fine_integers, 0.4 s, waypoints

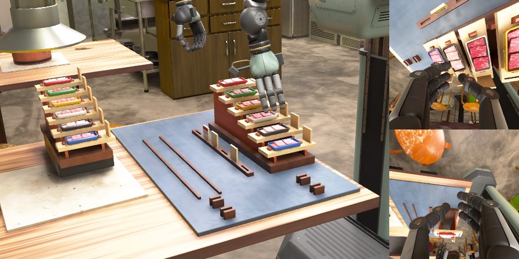R 449 -388 233, -6 25 -97, -97 -23 0, 15, tips 0 -17 145, 23 15 146, 0 15 146, -23 15 147. L 440 149 163, -13 21 -97, -46 -88 -13, 15, tips 0 17 145, 23 -16 147, 0 -15 147, -23 -16 147. Base. Camera 1160 1335 616, -35 -87 -35, -92 39 -5
44944,-38823,23255,-23197,18396,3032,1472,0,-1705,14494,2303,1516,14638,0,1538,14634,-2303,1542,14669,43969,14927,16251,-28717,6918,2687,1451,0,1702,14499,2303,-1557,14675,0,-1519,14700,-2303,-1556,14668,0,0,0

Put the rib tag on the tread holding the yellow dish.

44942,-38832,23253,-23196,18391,3035,1508,0,-1708,14523,2303,1537,14594,0,1558,14589,-2303,1529,14673,47950,14826,15537,-29980,-2247,2383,1469,0,1712,14492,2303,-1566,14671,0,-1532,14696,-2303,-1565,14663,0,1,2
